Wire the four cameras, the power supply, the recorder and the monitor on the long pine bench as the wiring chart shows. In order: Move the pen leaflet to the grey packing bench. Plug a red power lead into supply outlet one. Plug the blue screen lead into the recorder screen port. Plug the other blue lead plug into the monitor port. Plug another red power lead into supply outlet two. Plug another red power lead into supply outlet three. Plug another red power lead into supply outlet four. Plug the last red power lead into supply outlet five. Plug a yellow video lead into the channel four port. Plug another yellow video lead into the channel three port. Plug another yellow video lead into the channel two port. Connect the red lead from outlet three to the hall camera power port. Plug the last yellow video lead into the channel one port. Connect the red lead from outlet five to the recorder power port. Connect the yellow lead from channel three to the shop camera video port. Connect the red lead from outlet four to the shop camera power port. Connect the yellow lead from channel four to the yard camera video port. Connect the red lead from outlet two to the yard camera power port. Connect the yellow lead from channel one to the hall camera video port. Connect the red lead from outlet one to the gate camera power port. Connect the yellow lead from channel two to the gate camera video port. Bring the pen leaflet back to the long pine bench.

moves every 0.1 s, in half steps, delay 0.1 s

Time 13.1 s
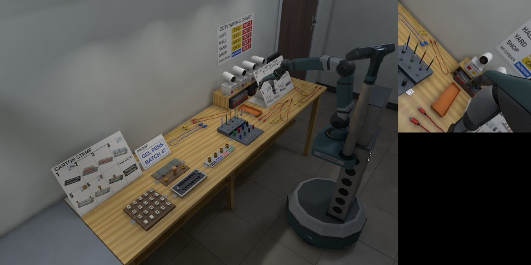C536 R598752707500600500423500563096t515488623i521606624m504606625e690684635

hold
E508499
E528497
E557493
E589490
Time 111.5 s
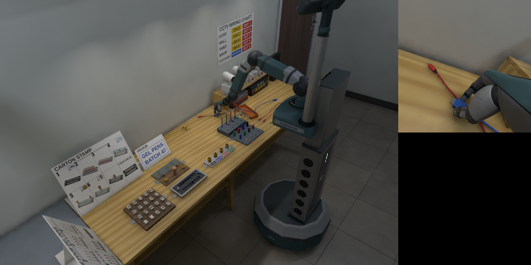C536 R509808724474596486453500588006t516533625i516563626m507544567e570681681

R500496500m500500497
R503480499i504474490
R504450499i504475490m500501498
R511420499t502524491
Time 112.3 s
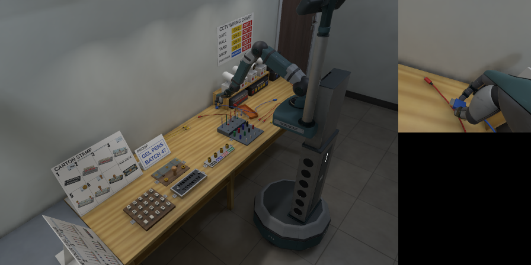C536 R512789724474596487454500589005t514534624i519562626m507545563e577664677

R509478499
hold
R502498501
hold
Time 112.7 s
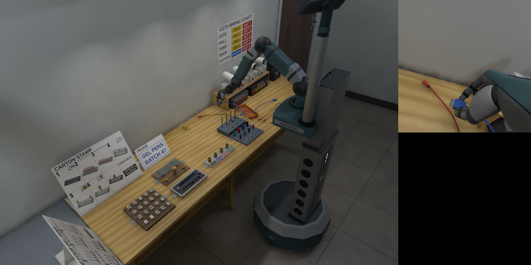C536 R515782724474596486455500589005t513534624i519562626m507545563e580658676

R500500500t506524491
R508496501500502500500t507531486i503468484
R522486503499506502500t507532485i503467483
R547470509499512504500t507533485
R575456516498518506500
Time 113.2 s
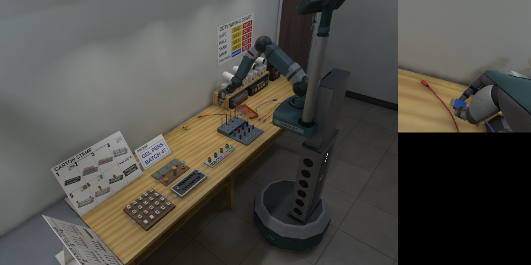C536 R517781724473595487456500590005t514534624i516562626m507545563e581657675

R592450522499524508500
R599450531499526508500
R603456540500528506500
R603466547498530506500
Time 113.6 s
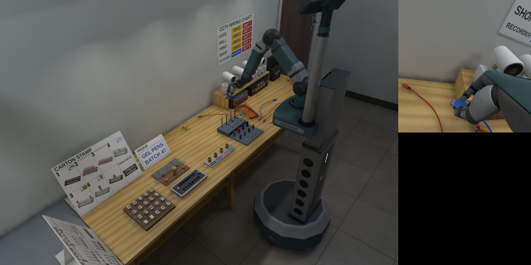C536 R535771729466594491472499596005t514534624i516562626m507545563e593646674

R602474555498530506500
R601482565500530506500
R596492572500530506500
R594500580501530504500
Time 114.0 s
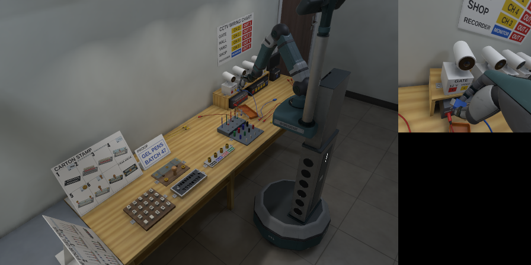C536 R556764740460592499494499600005t514534624i516562626m507545563e604641676

R592508583501528504500
R592514585503528505500
R592518585503528505500
R592522583503528505500
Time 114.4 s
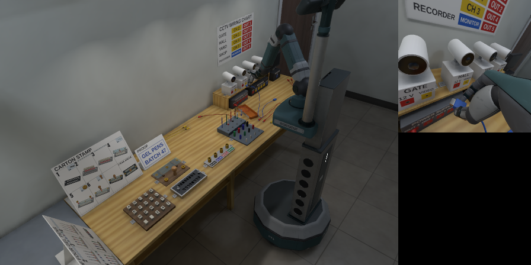C536 R574766758457590508516499599005t514534624i516562626m507545563e612644683

R593526581503526505500
R594530580504526506500
R594534578504526508500
R595536576504526508500
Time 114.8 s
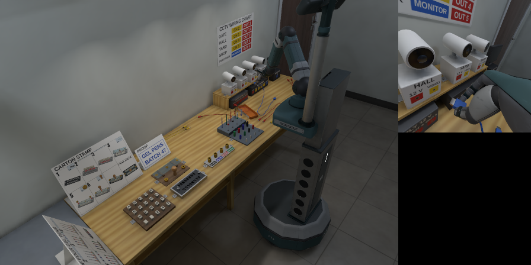C536 R593771776455587518535499594005t514534624i516562626m507545563e619652693

R596540574504526508500
R595544569506524508500
R595546569506524508500
R595548569506524508500
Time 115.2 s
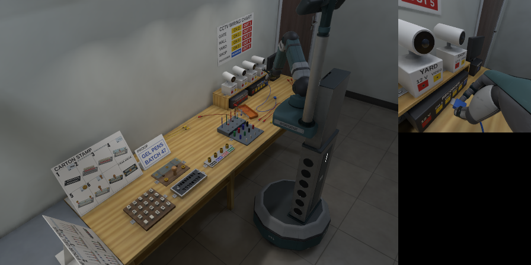C536 R612779792454584529552499585005t515534624i516562626m507545563e627663702

R593552569506522508500
R591556570508522507500
R581556567508518507500
R566556562506516506500
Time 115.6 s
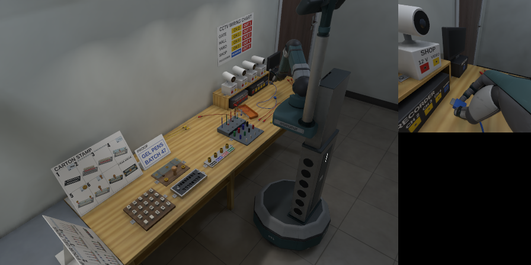C536 R630790807455580539565500576005t515533624i516562626m507545563e635680710

R544550551504510506500
R521536532
R507522517
hold
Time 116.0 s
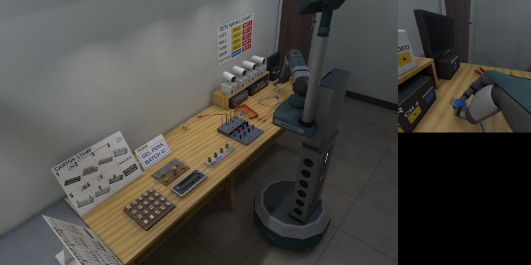C536 R639800819455577545571501570005t515533624i516562626m507545563e639698713

Rt505533484
hold
hold
R500508500t503527489i504472488
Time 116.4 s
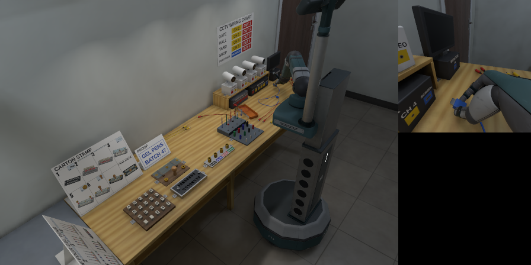C536 R640801819455577545571500570005t515534624i516562626m507545563e640698713

R500516500t503523491i504476490
R498520499t502519493i502479492
R500520500t503517494i499481493
R500518500t505515496i497483494
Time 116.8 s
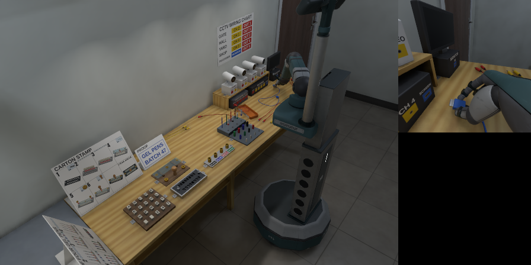C536 R639804819455577545571500570005t512534624i518562626m507545563e640702714

R500518500t506515496i502485495
R500514500t504514496
R501512498i502486496
R501510498t501513496i502487496
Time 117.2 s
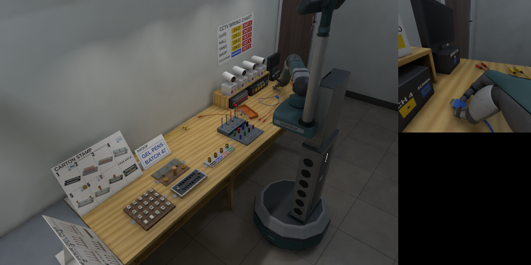C536 R640808819455577545571500570006t515532625i515562626m507545563e640704714

R500508500501502503500
R501508498509508509500
R502508494518514516500
R502510494522514518500
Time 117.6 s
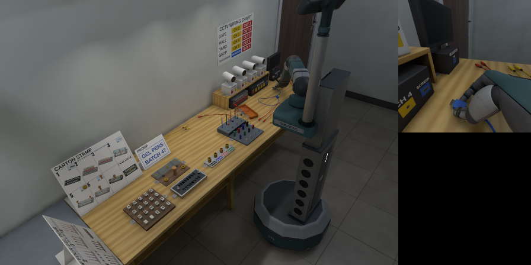C536 R639808819454574549573500569006t515532625i516562626m507545563e640706714

R502510494522512518500t500512496
R499510496520510517500
R499510496516508514500
hold
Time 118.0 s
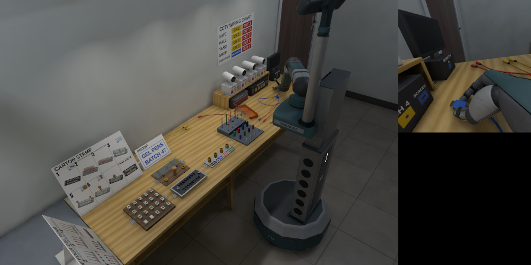C536 R640809819450559564579500562006t515532624i516562626m507545563e640710714

R500504500503502503500
hold
Rt498510497i501490497
hold
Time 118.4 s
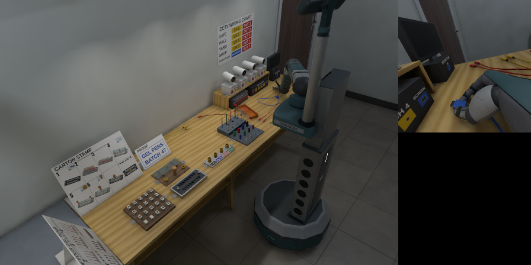C536 R640809819450554567580500560004t516534624i516560625m507545563e640712714

hold
Rt499514496i503486495
Rt500524491i504476490m500500501
Rt501532486i506468484
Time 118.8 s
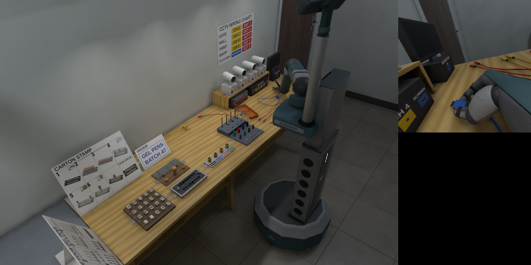C536 R640809819450554567580500560004t515533624i516561626m507545563e640712714

Rt501533485
Rt502533485m500500499
Rt504533485i503468483
hold
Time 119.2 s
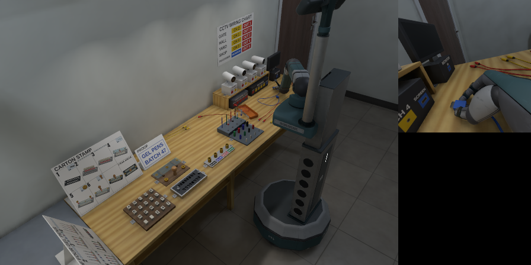C536 R640809819449554567580500560004t514534624i517560626m507545563e640712714

hold
hold
R501492496
R501472496
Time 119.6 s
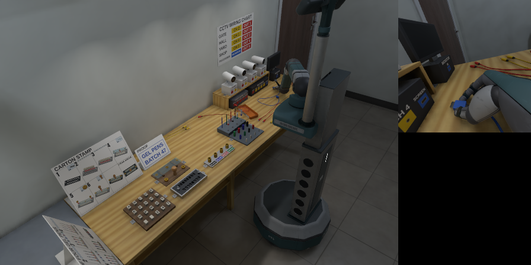C536 R640809819450554567580500560005t514533624i517561626m507545563e640712714

R506440496497500497500
R511422491492498493500
R523440480484496486500
R527472475477492482500t511533485
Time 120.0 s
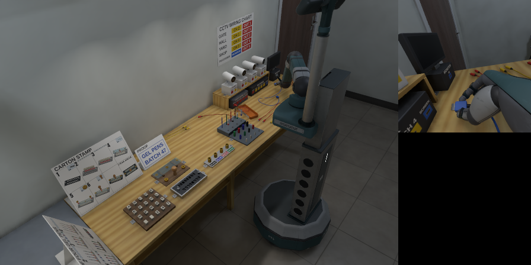C536 R642796817451559564580500561004t508534624i517560626m507545563e640699713

R504508499480490485500
R477530524488490492500
R470530528495492496500t513533485
R482518517
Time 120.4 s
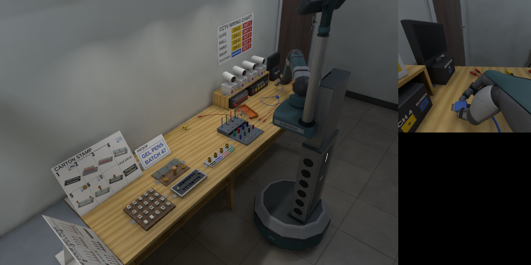C536 R641799818453571553575500566004t508534624i517560626m507545563e641695713

R494506506
R497502501500500500500
hold
Rt512534484
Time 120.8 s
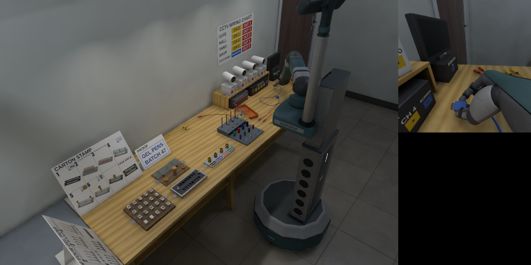C536 R640801819453571553574500567004t510533624i517560626m507545563e640699713

hold
hold
hold
hold
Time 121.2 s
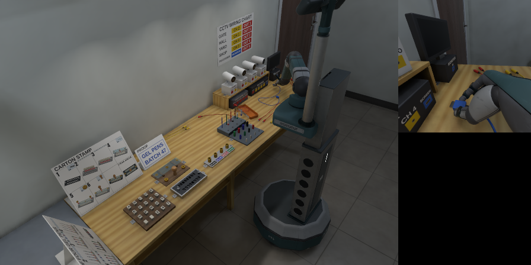C536 R640801819453571553575500567005t515533625i517561626m507545563e640699713

hold
hold
hold
Rt503534484
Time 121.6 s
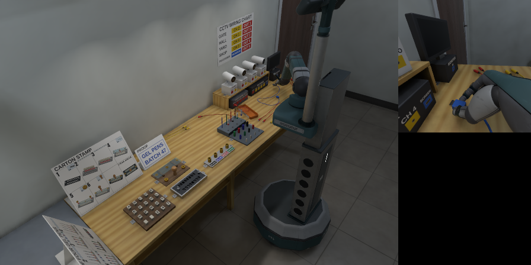C536 R640801819453571553575500567005t518533625i517561626m507545563e640699713

R497500501
R487500513504496495500
R475502525505490491500
R465504535508488490500
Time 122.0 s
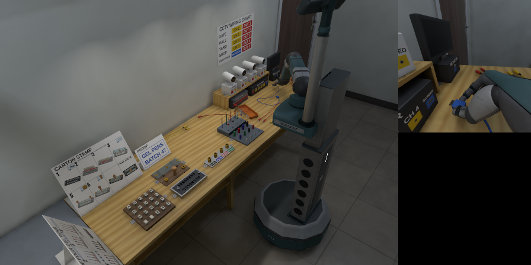C536 R638801821453571553573497569005t518533625i517561626m507545563e639700714

R461504535508488490500t501534484i505468484
R468502527506492494500
R482500517503496497500
R491500508
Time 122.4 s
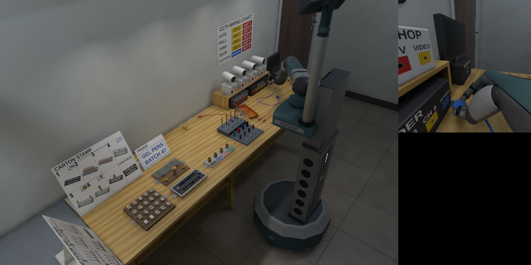C536 R631802828453572552567490573005t516533625i516561626m507545563e636708714

hold
hold
hold
hold
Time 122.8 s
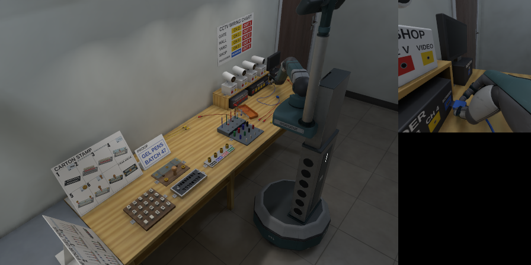C536 R630802828453571552567490574005t515533624i516561626m507545563e635709714

R499500504500500500500
R496500507
R496500507
R496500505
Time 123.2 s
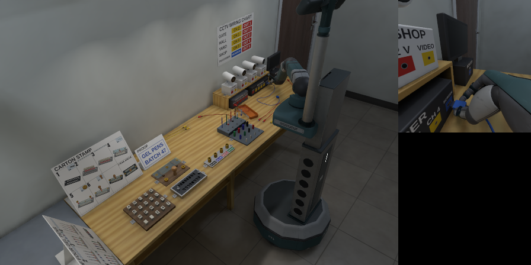C536 R629802829453571552567490574005t515533624i516561626m507545563e635710714

R497500503
R497498503
R497498503500500500500
R497498503
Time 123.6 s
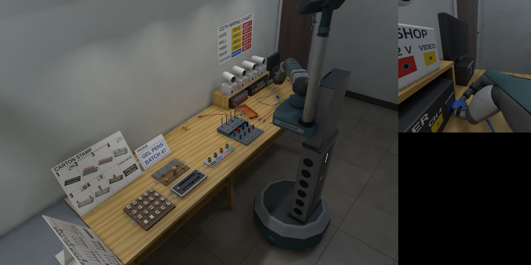C536 R629802830453571552567490574005t515533624i516561626m507545563e635711714

R497500503
hold
R496502501
hold
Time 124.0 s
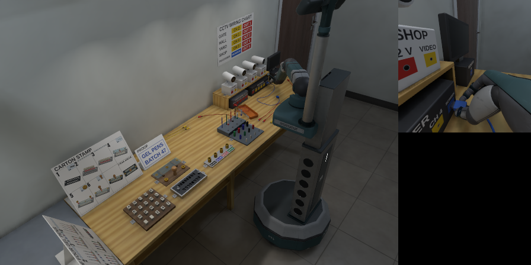C536 R629802830453571552566490574005t513533624i516561626m507545563e635711714

hold
R496502501497500501500t505531486i505470485
R496502501496502505500t504526490i504474489
R496500501496504507500t503523492i503477491
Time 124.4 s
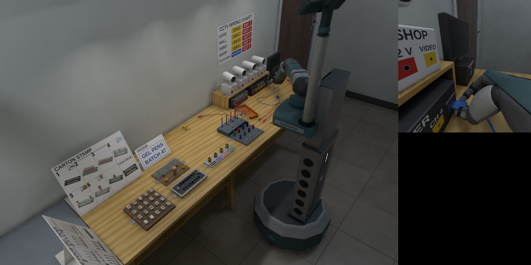C536 R629802830452571551567492574005t513533624i516561626m507545563e634711714

R496500501493504508500t503520493i503480492
R496502501493504508500t503519494i503481494
R495502503494504506500t503517494i503483494
R495500503t503516495
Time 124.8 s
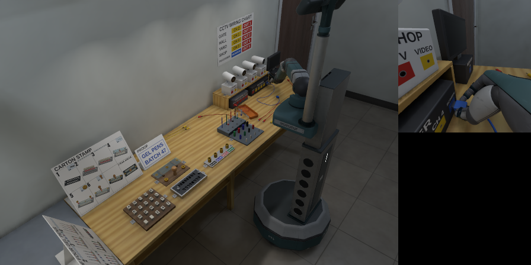C536 R628802830450571550570499572005t513533624i515562626m507545563e634711714

R495498503t503515495i503483494
R495500503i503484495
R494502504t504514496
hold
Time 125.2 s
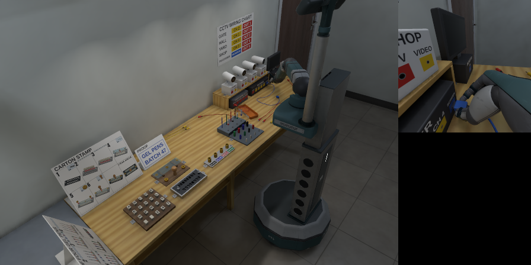C536 R628801830450571549570500571005t512533624i516562626m507545563e634710714

Ri502485495
hold
hold
R493500502t504513496
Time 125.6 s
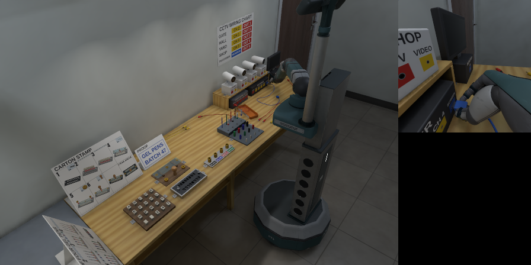C536 R628801830450571549570500571006t512533624i515562626m507545563e634711714

hold
R493500502
R494500500
R493498502
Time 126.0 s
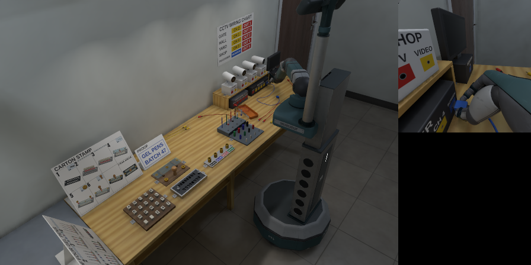C536 R628801830450571549570500571005t512533624i515563626m507545563e634710714

hold
R493500502
R493502502
hold
hold
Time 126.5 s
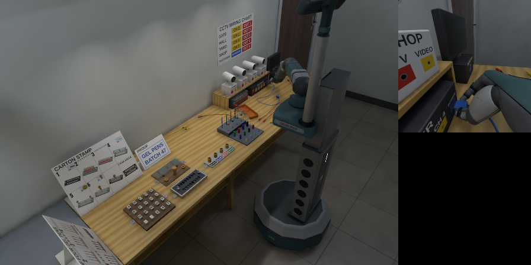C536 R628801830450571549570500571005t513534624i515563626m507545563e634710714

hold
Rt504520493i504476491m500500501
R494502500t505531487i506467484
Rt506533486i507465483
Rt506532485
R489500503500498500500
R486500504m500500499
R486500504
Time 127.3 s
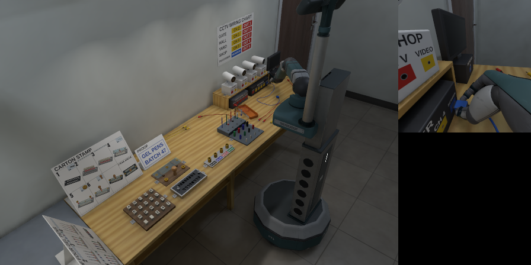C536 R628801830449571549570500571004t512535624i515563626m507545563e634710714

R484502505
hold
hold
R482504504500498500500
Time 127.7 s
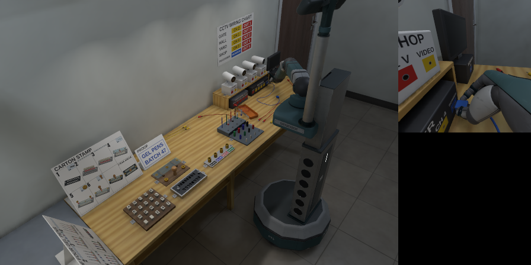C536 R627801830449571549570500572003t512536623i515563626m507545562e634710714

R477504507
R477504507
R477504507
R477502507501496498500
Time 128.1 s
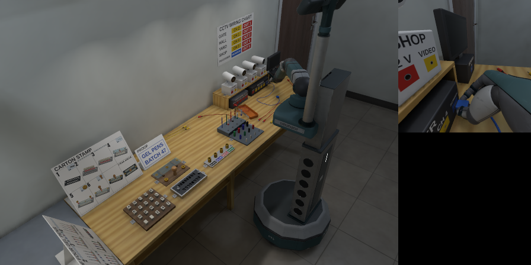C536 R627801831449571549570501572003t511537623i515564626m507545562e634711714

R475502506
hold
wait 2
R485506501t504515495i503479494
R489508496502500501500t501500500i500499500
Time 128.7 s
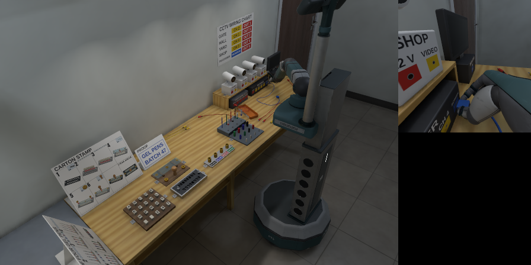C536 R626801831449571548569500572002t510538622i515566626m507545562e633711714

R489508496t500498500i500502500
Rt500495500i500503499
R503506497t501491501i501502499m500500502
R516504495500502500500t503492501i501498498m500499507
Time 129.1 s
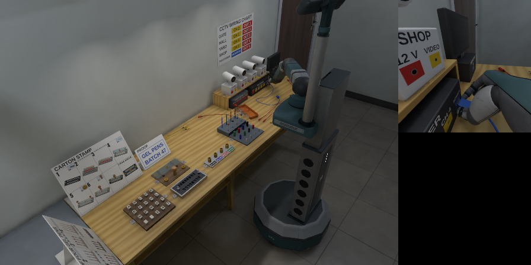C536 R625802830449571549569500572008t510535623i514572627m507545562e633711714

R521504494500504500500t504494501i501497498m500498508
R518504496t503497501i500496499m499499508
R511504497t502498501i500498500m499500505
hold
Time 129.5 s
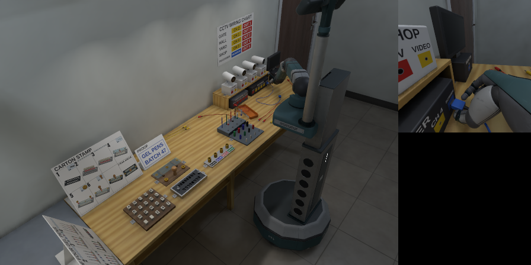C536 R629803829450571550571500571013t514528624i515568625m506543571e635710714

R499500497m500500502
Ri500499500
hold
R497500501
